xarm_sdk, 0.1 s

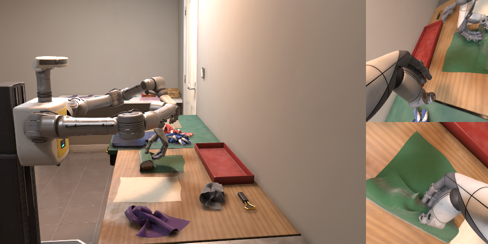R 548 -3 61, -61 -1 -80, 80 2 -61, 24, tips 15 30 134, 25 70 135, 6 70 135, -11 73 131. L 655 263 174, 0 0 -100, -65 76 0, 31, tips 15 -27 134, 25 -74 135, 7 -74 135, -11 -74 131. Base. Camera 522 -1627 571, 11 97 -21, 99 -11 1
right.set_servo_cartesian([547.5, -2.8, 60.7, -142.7, -0.2, 91.4])
right.set_gripper_position(197)
right.move_thumb(15.1, 29.6, 134.2)
right.move_index(24.8, 69.8, 135.3)
right.move_middle(6.4, 69.7, 134.9)
right.move_ring(-11.1, 73.0, 130.8)
left.set_servo_cartesian([655.0, 263.2, 173.7, -180.0, 0.3, -139.4])
left.set_gripper_position(252)
left.move_thumb(14.8, -27.3, 133.9)
left.move_index(25.0, -74.3, 135.3)
left.move_middle(6.6, -74.3, 135.4)
left.move_ring(-11.1, -74.0, 131.0)
base.move(0.0, 0.0, 0.0)

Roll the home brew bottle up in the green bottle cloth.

right.set_servo_cartesian([546.4, -3.2, 58.1, -141.2, 0.0, 91.4])
right.set_gripper_position(299)
right.move_thumb(13.7, 23.4, 134.2)
right.move_index(24.4, 73.9, 136.0)
right.move_middle(6.4, 76.7, 134.9)
right.move_ring(-11.1, 74.9, 130.8)
left.move_thumb(14.7, -26.9, 133.9)
left.move_index(24.9, -74.1, 135.5)
left.move_middle(6.7, -74.3, 135.4)
